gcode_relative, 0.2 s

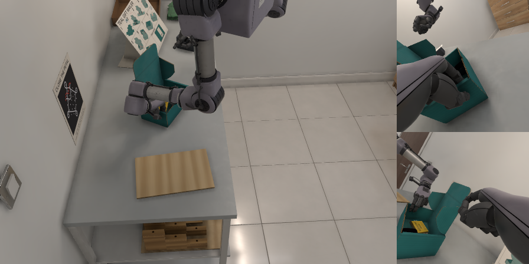R 339 -212 200, 21 63 -75, 41 64 65, 0, tips 33 78 95, 26 110 122, 5 40 64, -11 37 58, -27 36 54. L 290 98 62, 0 -21 -98, 0 98 -21, 3, tips 15 -37 124, 21 -55 126, 5 -55 125, -12 -43 55, -28 -40 50. Base. Camera -367 1013 1110, 32 -62 -72, -90 -44 -2

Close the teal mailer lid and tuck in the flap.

T1 G91 G1 X17.8 Y16.1 Z27.9 A6.9 B4.0 C-7.4 S0.0
T2 G91 G1 X0.0 Y0.0 Z0.0 A0.0 B0.0 C0.0 S0.0
